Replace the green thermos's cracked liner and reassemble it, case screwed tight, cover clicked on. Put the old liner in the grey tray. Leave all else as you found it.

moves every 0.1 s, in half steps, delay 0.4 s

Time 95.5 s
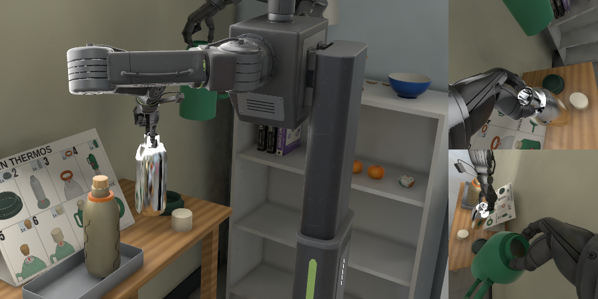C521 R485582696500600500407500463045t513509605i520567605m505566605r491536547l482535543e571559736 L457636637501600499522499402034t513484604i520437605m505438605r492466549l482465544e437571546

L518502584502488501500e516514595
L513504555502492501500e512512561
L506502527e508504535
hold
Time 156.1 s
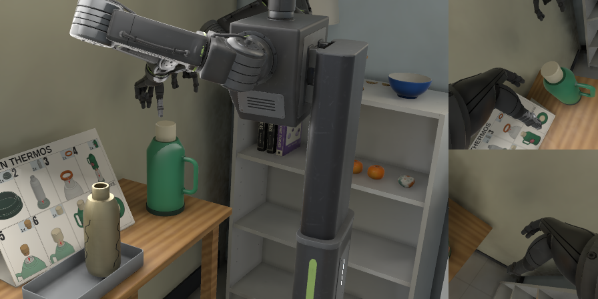C521 R474622716501600500416501555068t512499605i520579605m505580605r492534555l482533550e557553737 L456619643500600500553500415080t513507604i520415605m505414605r492466555l482467550e438549559

hold
hold
hold
hold
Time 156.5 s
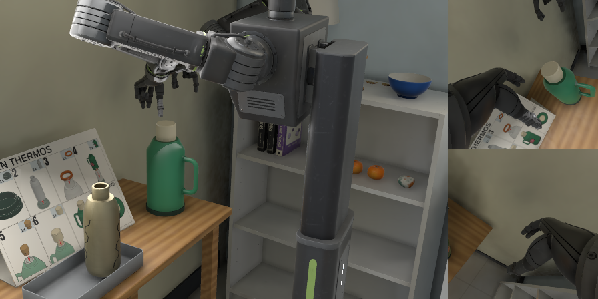C521 R474622716501600500416501555068t512499605i520579605m505580605r492534555l482533550e557553737 L456619643500600500553500415080t513507604i520415605m505414605r492466555l482467550e438549559

done
